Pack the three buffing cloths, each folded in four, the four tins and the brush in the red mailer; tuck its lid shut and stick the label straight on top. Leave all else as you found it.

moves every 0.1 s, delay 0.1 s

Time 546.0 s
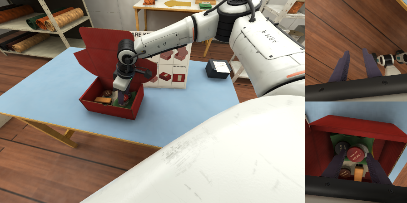C552 R461604339474596511476504403058e551519332 L360582250500600500583500555036e374524177 E468552

R508466490500497498500e507481496
R507465487499493495500e502479495
R507463484498489493500
R507463481498486492491
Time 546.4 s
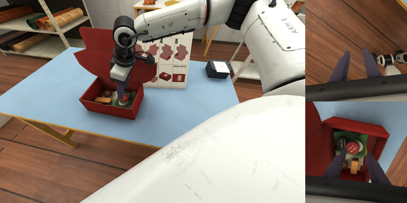C552 R464588333479597507486504401055e553511330 L360582250500600500583500555036e374524177 E468552

R507464480498485491486
R507468482497486490500
R506472484497487491495
R504480487498489493500
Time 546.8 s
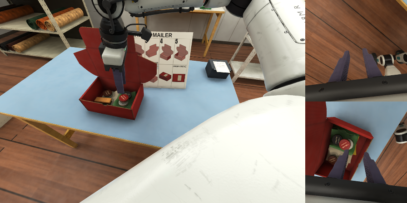C552 R467574325491600501508501400036e549504328 L360582250500600500583500555036e374524177 E468552

R502487492499493496500
R501494496499497498500
R501499499500499499500
hold
